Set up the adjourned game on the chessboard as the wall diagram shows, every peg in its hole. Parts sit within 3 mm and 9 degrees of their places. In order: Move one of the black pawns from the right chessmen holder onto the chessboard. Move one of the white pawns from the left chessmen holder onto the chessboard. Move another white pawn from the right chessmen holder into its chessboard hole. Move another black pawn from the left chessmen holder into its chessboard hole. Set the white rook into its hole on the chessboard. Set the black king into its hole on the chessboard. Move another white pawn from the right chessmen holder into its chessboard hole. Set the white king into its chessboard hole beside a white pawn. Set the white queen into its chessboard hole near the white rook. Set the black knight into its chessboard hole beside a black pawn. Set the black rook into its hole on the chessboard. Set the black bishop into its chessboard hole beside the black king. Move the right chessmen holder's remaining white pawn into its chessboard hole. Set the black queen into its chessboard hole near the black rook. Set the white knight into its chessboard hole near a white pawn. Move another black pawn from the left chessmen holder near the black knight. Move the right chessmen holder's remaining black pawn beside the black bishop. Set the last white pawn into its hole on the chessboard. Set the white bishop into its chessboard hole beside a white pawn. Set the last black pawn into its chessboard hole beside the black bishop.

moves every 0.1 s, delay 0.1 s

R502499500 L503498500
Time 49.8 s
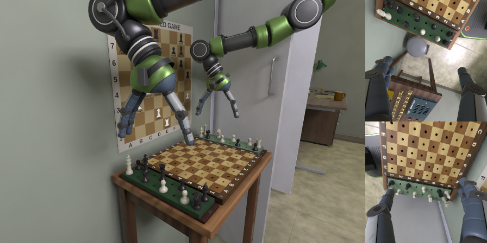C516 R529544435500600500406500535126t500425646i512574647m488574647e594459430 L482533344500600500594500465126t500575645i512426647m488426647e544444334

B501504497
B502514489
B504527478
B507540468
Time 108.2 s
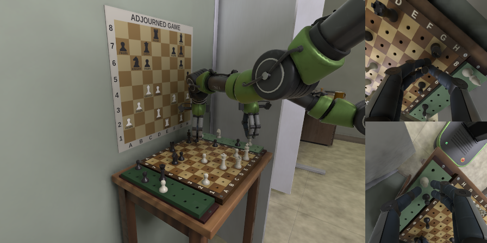C516 R565568441503599489513489402017t500482646i512517647m488517647e636536387 L512571443497599489513511599004t500511645i512489647m488491646e550504354

hold
hold
R499499498 L500499498
L500499497
R499499498
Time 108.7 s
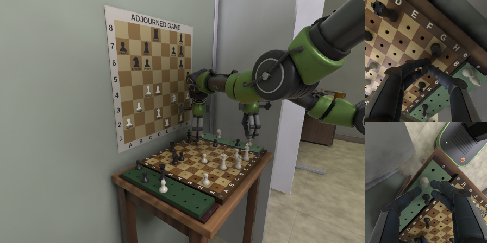C516 R565568441504599489513489401017t500482646i512517647m488517647e636536387 L512571443497599489513511599003t500511645i512489647m488491646e550504354

Lm500499500
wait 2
R500505499 L500501498502501500500t500501500
R500510499 L499504498503501500500
R500515499501501500500 L499508497
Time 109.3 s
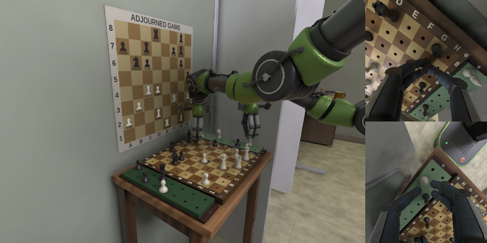C516 R565568441504599489513489401017t500482646i512517647m488517647e636536387 L512571442497599489513511599003t500511645i512489647m488491646e550505354

R500516499t500501500 L499511498t500499500
R500514499t500504498i500497499m500497499 L500515498t500498500m500501500
R500510499t500504500i500496500m500496500 L500518498
R500505500t500505500i500495500m500495500 L501516498t500501500i500500499m500499500
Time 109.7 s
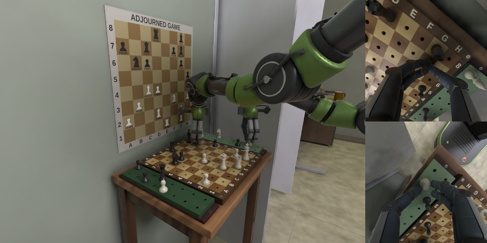C516 R564572441503599490512489401017t500483646i512517647m488517647e637536387 L511573442497600492514509599004t500511645i512489647m488491646e550506353

R500502501i500496500m500496500 Lt500505500i500497500m500495500
R500501501t500502499i500498499m500498499 L501506497t500508500i500497499m500492500
Rt500505498i500496499m500496499 L500499496t500508501
R500495500t500501500i500499500m500499500 L500493496t500508502i500497500
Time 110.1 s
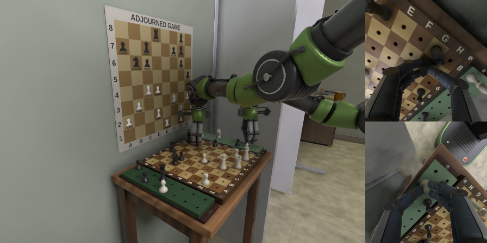C516 R565574441503599490512489401006t500488645i512512646m488512646e637536387 L511576442496600492514508599008t500512644i512485646m488487646e550505354

R500488499t500504499i500497499m500498499 L500486497t500508502
R499482498t500506498i500495498m500496499 L500475498t500507502
R497480496t500507497i500494498m500495498 L501465497t500501500
R493481494i500494498 L499454494t500498500i500501500
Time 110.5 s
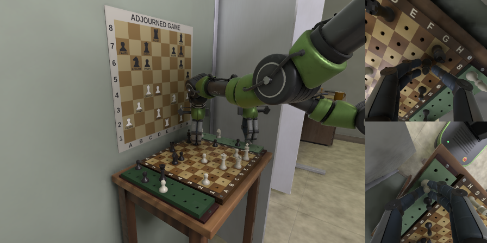C516 R564572442503599490512489401002t500491644i512511646m488509645e637536387 L511574442497600492514508599020t500520646i512483646m488483646e550506352

R489484492t500504499 L495447487500501500500
R485487490t500503499m500500501 L487450473501503500500
R483490489t500502499 L480459457501505499500
R482492489t500501500i500496499m500502501 L474473443502506499500
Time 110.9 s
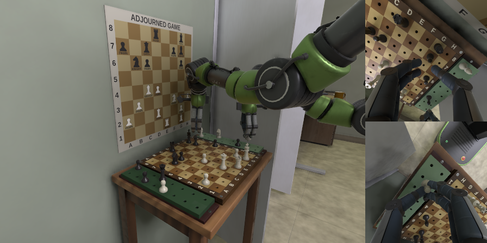C516 R562567440503599490512489401000t500492644i512511646m488506644e634536388 L510559439496600493515508599018t500518646i512483646m488483646e551509350

R482494488i500497499 L470483436502507499500t500502500i500498500m500498500
R482496488t500500501i500498499m500502500 L469492433502507499500
R482498487m500502501 L469497433502508498500
R481499488t500499500i500499500m500502501 L469501433501508498500
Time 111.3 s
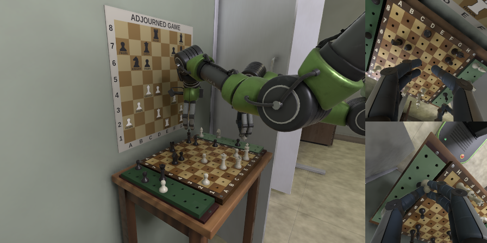C516 R556565436503599490512489401001t500491645i512511646m488507645e630535389 L502552421497600495521505598020t500520646i512482646m488482646e549517338

R482500488m500502501 L469505433501508498500i500499500
R482502488 L469508434501508499500
R482502488i500499500m500502500 L469511435502507499500
R482504488m500501500 L470514438502507499500
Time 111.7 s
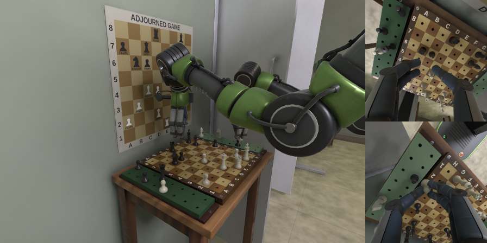C516 R550565433504599490512489401003t500489645i512511646m488509646e627534389 L493553401498600497530503595022t500520646i512481646m488481646e547522327

R483506489t500501500i500498500 L473516442502506499500
R484509490t500502499i500498499m500499500 L477517452501506499500
R486511491i500497499 L483517461501505499500
R490512493i500498499 L489515475
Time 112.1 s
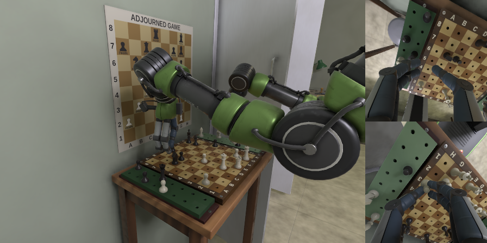C516 R545567429504599490512489401004t500490645i512511647m488510646e624534389 L485558383499600500536500593022t500520646i512481646m488481646e546525317

R494511495t500501500 L494513484
R497508498
hold
R500501500 L500501499
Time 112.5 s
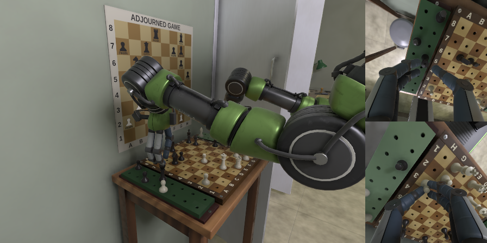C516 R542571427504599490512489401003t500490645i512510646m488509646e622533389 L482562376500600501539499592022t500520646i512481646m488481646e546526314

Ri500499500
Rm500501500
Rt500501500
Rt500499500
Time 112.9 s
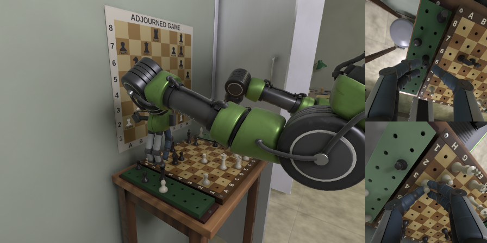C516 R542571427503599490512489401003t500490645i512511647m488509646e622533389 L481563376500600501539500592022t500520646i512481646m488481646e546526314

hold
L502499500
R502500500t500501500
Rt500502499m500499500
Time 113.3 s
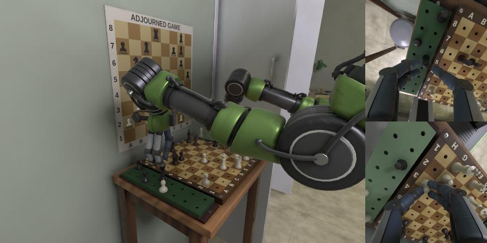C516 R542571427503599490512489401004t500489645i512511647m488510646e622533389 L481563376500600501539500592022t500520646i512481646m488481646e546526314

Rt500503499
Rt500502499
R501499500t500501500
hold
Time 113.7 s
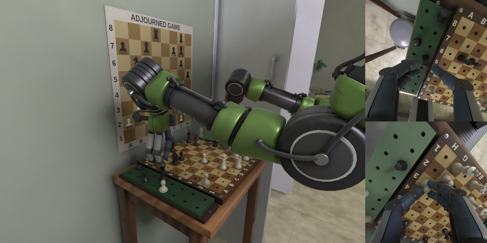C516 R542571427503599490512489401003t500490645i512511647m488509646e623533389 L482563376500600500539500592022t500520646i512481646m488481646e546526314

Rm500501500
R501500500500499500500t500500501 L501502500
R501503499 L502507500
R501506499501499499500 L502512500499500500500
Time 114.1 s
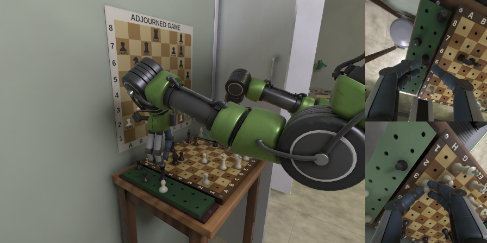C516 R542571428503599490512489401003t500490645i512511647m488510646e622533389 L482563376500600501539500592022t500520646i512481646m488481646e546526314

R501510499t500500499 L502516500
R501513499i500500499 L501515500t500498499i500501500m500501500
R501516499 L501511500500500500500t500494498i500504499m500504499
R501516500i500499500 L501507500t500495500i500505500m500505500
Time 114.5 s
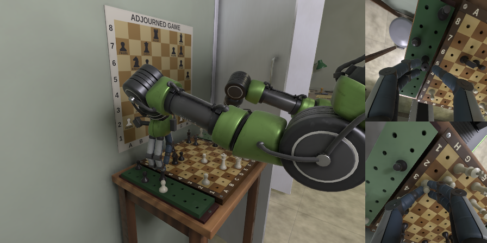C516 R542574427504599490513490401004t500489645i512511647m488510646e623533389 L482567376500600500539500592022t500520645i512481646m488481646e547526314

R501513500t500500501i500499501 L502503501
R501507499t500498501i500499500m500502500 L501501502t500497501i500504501m500504501
R502503498t500496501i500500499m500503500 L501500502t500496500i500504500m500504500
R502498497t500494501i500502499m500505500 L500497502t500499500i500501500m500501500
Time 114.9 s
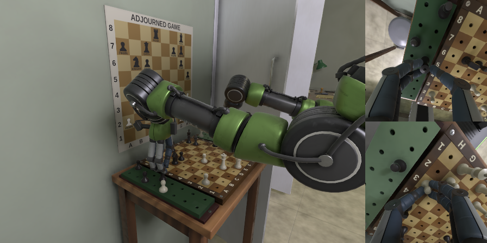C516 R542576428504600491513491401005t500490645i512514647m488510646e623533389 L482569376500600500539500592013t500515645i512485646m488486646e547526314

R502493498t500491501i500504499m500505500 L500491501t500496499i500503499m500504499
R502484499t500491501i500504500 L501484501t500493497i500506498m500506498
R501474502t500493501i500502500 L502478503t500495499i500504499m500504499
R499468510501498501500t500499500 L504475511t500497499m500502499
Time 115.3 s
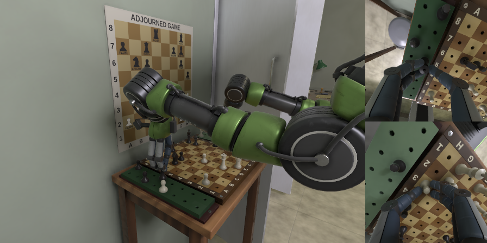C516 R542575427505599491513490401017t500482645i512516646m488515646e623534389 L482568377500600500539500592005t500511645i512488646m488490646e547526314

R498467522501495501500t500502500 L506474522i500504498
R496471534502492502500 L508475536t500496498i500505498m500502499
R494476542503491502500 L510477548
R494483547504490502500 L511482556m500503499
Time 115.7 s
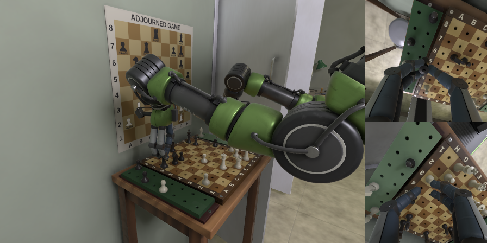C516 R541565432504600492517491402018t500482646i512517646m488516646e620533391 L483560382500600500539500592004t500510645i512488646m488490646e545525317

R494487549504490502500 L512489561i500505498
R494492550504489502500 L513498560t500496499
R493496550504489503500 L512508557i500506498
R494502547504490503500 L510517547t500495498m500503499
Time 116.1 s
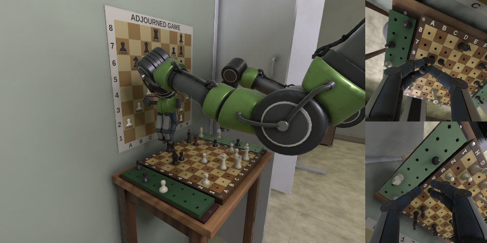C516 R539561447503600495527495404017t500482646i512517646m488516646e616531396 L485556400500600499539501592003t500510644i512488646m488491646e542519327

R495507541504492503500 L508523534t500494498i500507498m500504499
R497511530503494502500 L505524521
R498512518502496501500 L503520510t500494498i500508497
R499509509 L502513504t500497499i500507498m500499501
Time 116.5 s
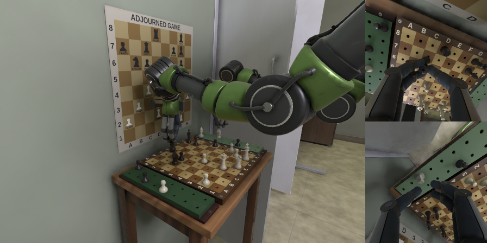C516 R536563460500600499537499407017t500482646i512517646m488516646e614529401 L488562413500600499539501592001t500509644i512488647m488493645e541515334

L501507500t500498499i500505498
Li500504499
Li500503499
Lt500499500
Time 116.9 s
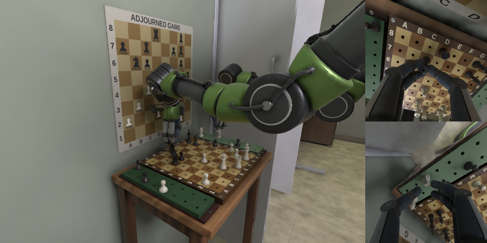C516 R536565463500600500538500408017t500482646i512517646m488516646e614529401 L488566414500600500539500592002t500510645i512488647m488493646e541514335

R501500499
hold
Lt500497499
hold
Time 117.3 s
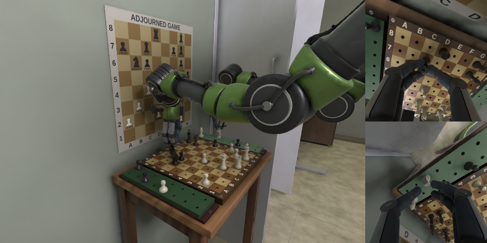C516 R536565463500600500538500408017t500482646i512517646m488516646e614529401 L488566414500600500539500592003t500510645i512488647m488492646e541515335

Lt500498499
Lt500499500m500499500
Li500502499
hold
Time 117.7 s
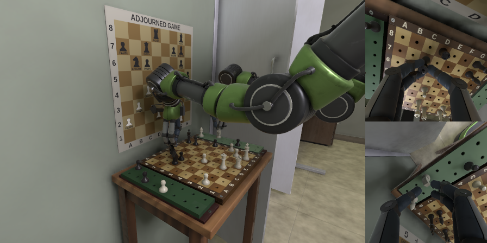C516 R536565463500600500538500408017t500482646i512517646m488516646e614529401 L488566414500600500539500592003t500510645i512488647m488492646e541515335

hold
R501507499 L502501500496500500500t500499500i500501500
R501514499 L503504501493500500500m500499500
R501521499 L503508502493500500500
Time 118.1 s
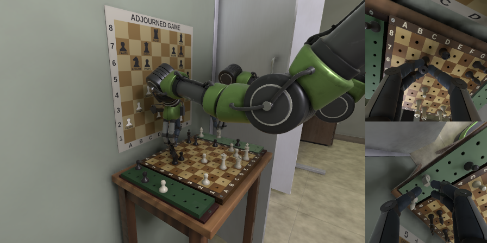C516 R536565463500600500538500408017t500482646i512517646m488516646e614529401 L488566414500600500539500592003t500510645i512488647m488491646e541514335

R500523499t500502500i500498500m500498500 L502511501
R500519499t500504499m500499500 L501512501t500500499
R500513499t500503500i500498500m500498500 L501512500
R500507500t500505500i500496500m500496500 L501511499t500499500i500501500
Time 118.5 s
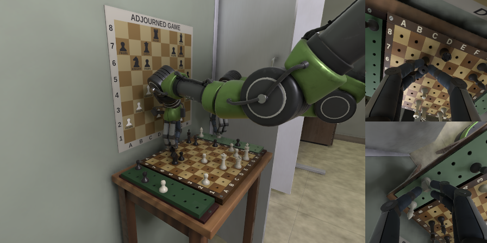C516 R536571463500600500538500408016t500483646i512516646m488516646e615529401 L488568414500600493539506592004t500510646i512488647m488491646e540512338

Ri500496500 Lt500500501i500499500m500499500
R500502501i500496500m500496500 L500506498t500502501i500497500m500497501
R500500501t500502499i500499500m500499500 L500503497t500504500i500495500m500496501
R500495501t500505498i500497499m500498499 L499498497t500505499i500494500m500494501
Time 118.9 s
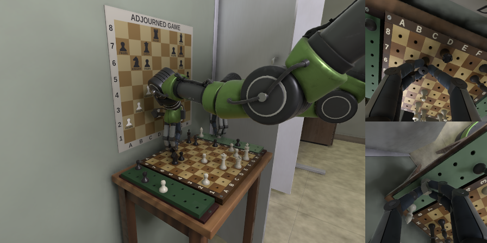C516 R536574463500600500538500408007t500488646i512513647m488512646e615529401 L488570414500600493539506592005t500511646i512487647m488491645e540512338

R500489499t500508496i500495497m500496498 L499489497500499500500t500509499i500492500m500489501
R500482495t500507497i500494497 L497476496500497500500t500507500i500496500m500489501
R500478489i500492497m500496499 L495466494500495501500t500504500m500494501
R498477478 L488461488499489501500i500501500m500499501
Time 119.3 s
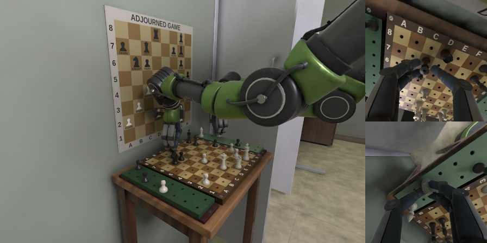C516 R536572463500600500538500408003t500491644i512513646m488508645e615529401 L488568414500600493538507592021t500519645i512480647m488481646e540512338

R497480466t500504499 L481462484499484501500m500502500
R495484454 L474470479499478501500
R494488446 L470480477499476501500t500498500i500503500m500504500
R494492441 L469492475499474502500t500497499i500503499m500503499
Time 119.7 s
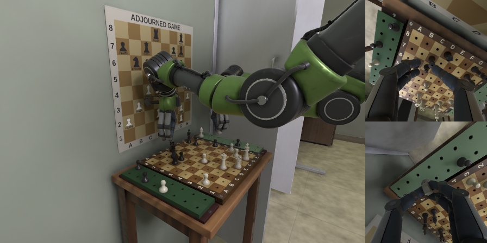C516 R535566457500600500538500408001t500491644i512513646m488506644e616530398 L484558411500600492527507596022t500520645i512481647m488480647e539513336

R493495439 L469500475498474502500t500498500i500502500m500502500
R494499438 L469508475498473502500t500498499i500502499m500502499
R494502439 L469513476498474502500t500500501i500500501m500500501
R494507440 L470518477499475502500t500499500i500502500m500502500
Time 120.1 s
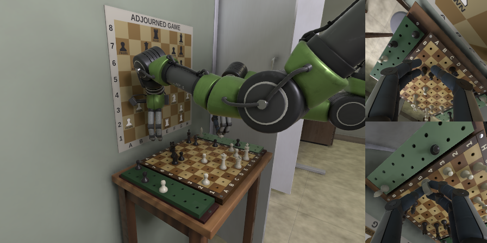C516 R533564437500600500538500408001t500491644i512513646m488506644e618532391 L474556402501600491497509600017t500518645i512483646m488483646e537513333

R494509444 L472521478499477502500t500496499i500504499m500504499
R495512452 L476523481499480502500t500500501i500500499m500500499
R496514462 L481524484499484502500t500501501i500499500m500499500
R498514474 L487521489499489502500
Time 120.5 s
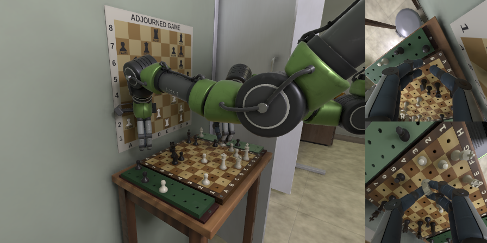C516 R532566419500600500538500408001t500491644i512513646m488506644e621533386 L465562395503599490472511595012t500515645i512486646m488486646e535514330

R499512484 L493517493500493501500
L497510497
R501504497i500491497
hold
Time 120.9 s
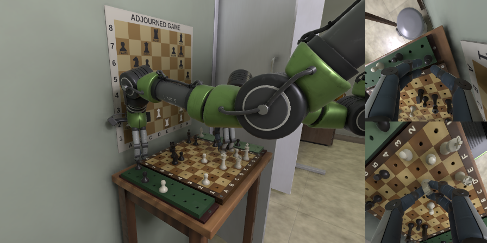C516 R531570413500600500538500408001t500491644i512513646m488506644e622533385 L461568393503599489463511592016t500517646i512484646m488484646e535514329

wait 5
L502500500
hold
hold
R500502500498501499500 L502504500
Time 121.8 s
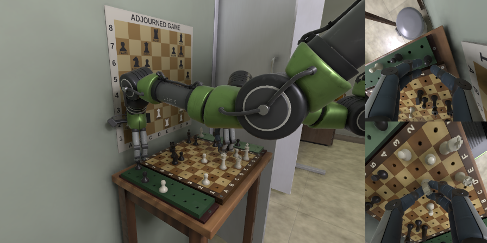C516 R531571412500600500538500408001t500491644i512513646m488506644e622533385 L461569393503599490462511592016t500517646i512484646m488484646e535514329

R500505501496502497500 L502510501
R499509502496502497500 L502515501499500501500
R500511501 L501516500t500499499
R500514500i500490496 L501513500t500496499i500502500m500502500
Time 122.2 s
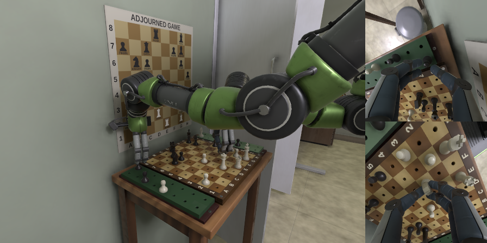C516 R531573413503600497537496407001t500491644i512513646m488506644e620533385 L462572393502599489462511592016t500517646i512484646m488484646e535514329

R501515500t500503499i500493497 L501509499500500500500t500496500
R501514500t500501500i500497499 L501504500t500496500i500504500m500504500
Rt500499500i500501500m500501500 L500502501t500497500i500504500m500504500
R502506499t500498500i500501500m500502500 Lt500499500i500500501m500500501
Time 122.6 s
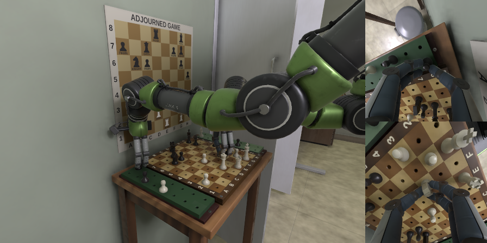C516 R531576413503600496536495407003t500491645i512514646m488506644e620533385 L462575393502599489462511592009t500513645i512487646m488487646e535514329

R502500499t500496500i500502500m500504500 L500499501t500496499i500502499m500502499
R502495498t500495500i500503500m500505500 L500494501t500499500i500502500m500502500
R502488498 L501488500t500498499i500503499m500503499
R502478499i500502500 L504483501t500496498i500504499m500504499
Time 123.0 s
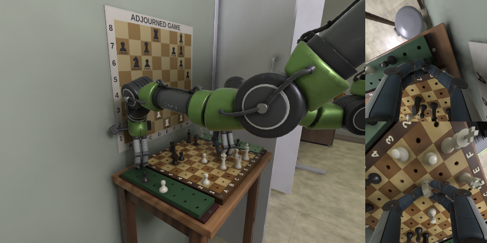C516 R531576413503600496536495407009t500487644i512517646m488510644e620533385 L461574393503599489462511592005t500511645i512488646m488489646e535514329

R502468500t500497501i500499501m500502501 L507481501t500493497i500506498m500506498
R504458503m500503501 L512483503
R508453508499498500500m500504502 L515486505i500506498
R518460520499496499500t500498501i500499500 L518490506t500496499i500507498
